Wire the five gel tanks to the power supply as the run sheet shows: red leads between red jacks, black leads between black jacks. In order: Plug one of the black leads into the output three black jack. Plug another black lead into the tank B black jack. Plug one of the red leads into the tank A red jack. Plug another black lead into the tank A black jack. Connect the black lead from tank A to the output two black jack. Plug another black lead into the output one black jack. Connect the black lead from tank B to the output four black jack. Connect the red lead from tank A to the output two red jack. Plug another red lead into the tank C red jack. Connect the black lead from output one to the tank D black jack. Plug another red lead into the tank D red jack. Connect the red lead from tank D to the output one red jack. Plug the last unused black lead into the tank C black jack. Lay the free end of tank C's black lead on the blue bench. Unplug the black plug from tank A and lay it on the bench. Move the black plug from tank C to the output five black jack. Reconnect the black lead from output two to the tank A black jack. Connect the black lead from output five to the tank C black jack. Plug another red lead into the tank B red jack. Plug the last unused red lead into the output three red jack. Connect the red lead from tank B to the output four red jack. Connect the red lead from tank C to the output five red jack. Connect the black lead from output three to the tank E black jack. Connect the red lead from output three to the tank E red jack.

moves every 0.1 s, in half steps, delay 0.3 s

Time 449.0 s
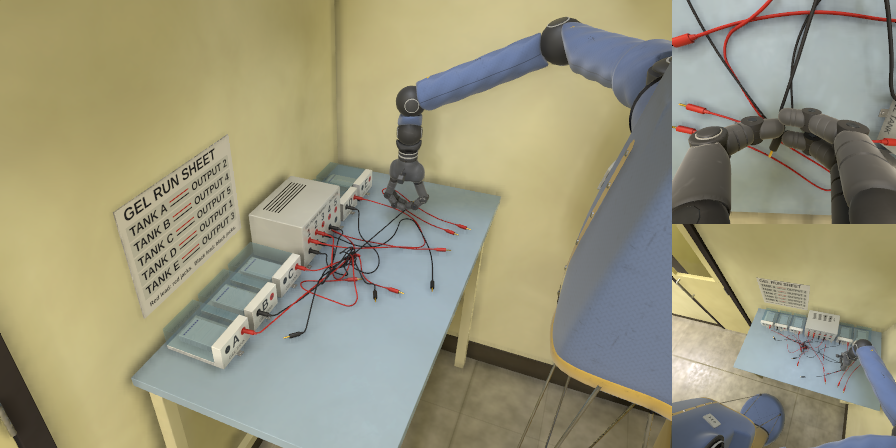C534 R549740627500600499409500542000t500488659i515503660m485508661e646604612

R516498513
R516498513
R514498511
R512498511
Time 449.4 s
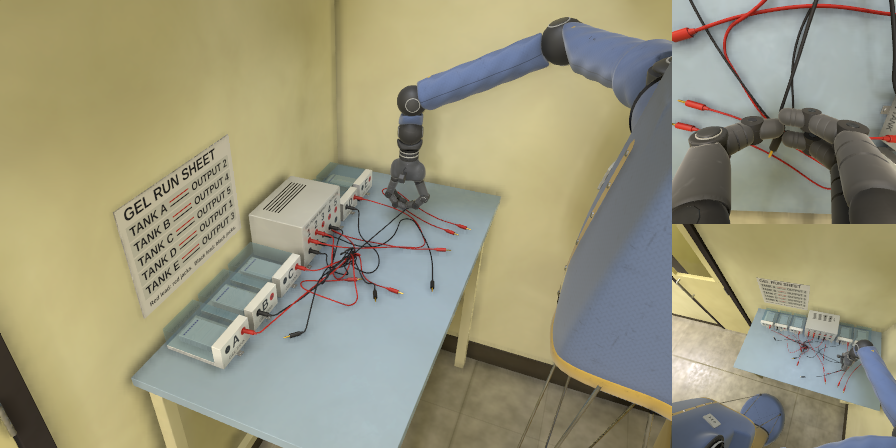C534 R550740629500600499409500542000t500488659i515503660m485509661e646604612

R512498511
R514498511
R514498511
R512498511
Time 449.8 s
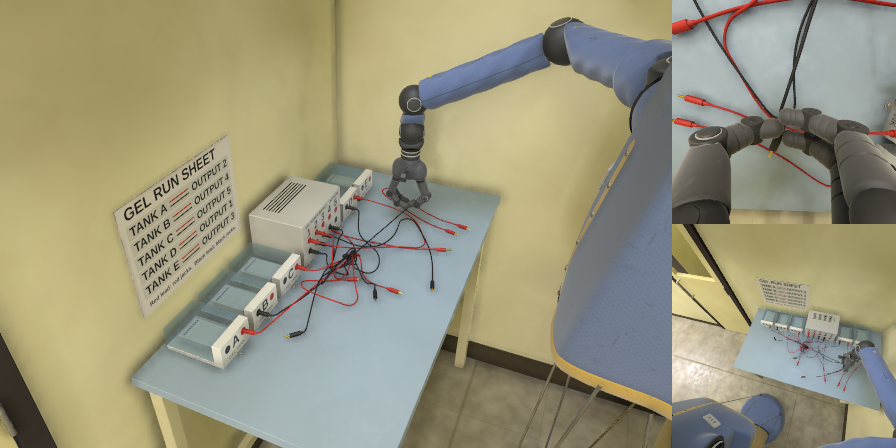C534 R551740630500600499409500542000t500488659i515503660m485509661e647604612

R512498511
R514498511
R514498511
R514498513
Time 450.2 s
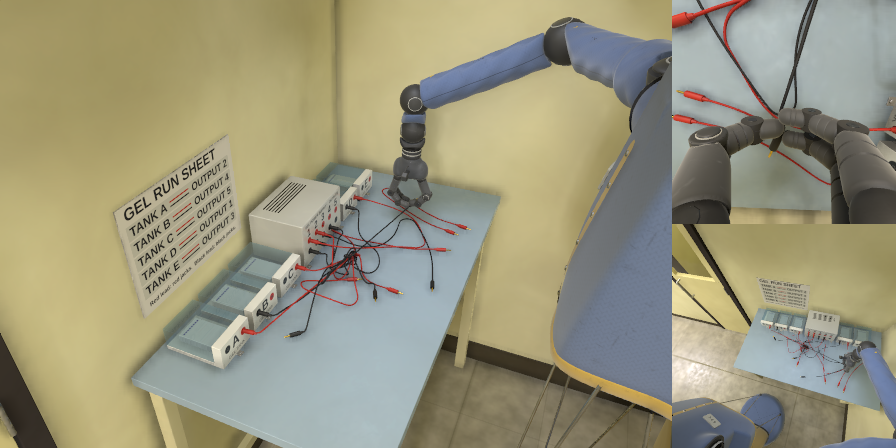C534 R552740632500600499409500542000t500488659i515503660m485509661e648604612

R514498513
R516498511
R514498511
hold
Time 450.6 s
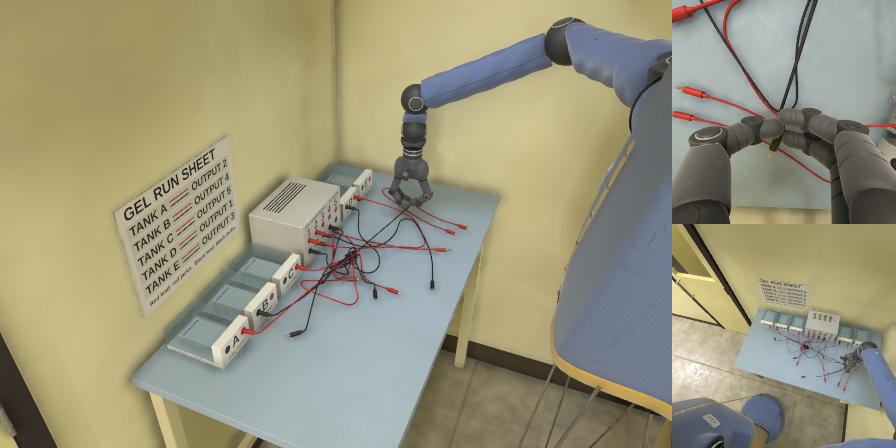C534 R553740633500600499409500542000t500488659i515503660m485509661e649604612

R500496498
R501496496
R506496499
hold
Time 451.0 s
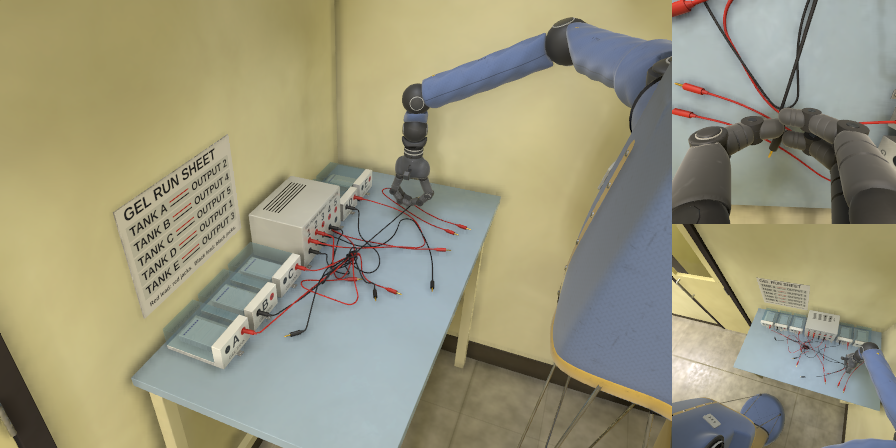C534 R554741634500600499409500542000t500488659i515503660m485509661e649604612

hold
hold
hold
hold
R509496506
